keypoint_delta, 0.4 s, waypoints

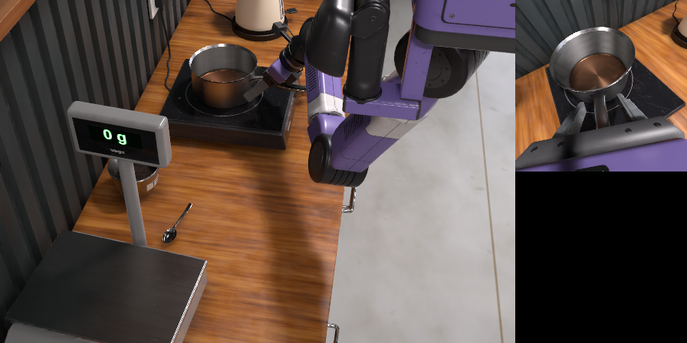R -1 1028 1420, -55 78 31, 49 0 87, 69. Camera 1141, 0 68 73, 100 0 0

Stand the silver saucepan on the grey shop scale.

R510485494493500487508500515
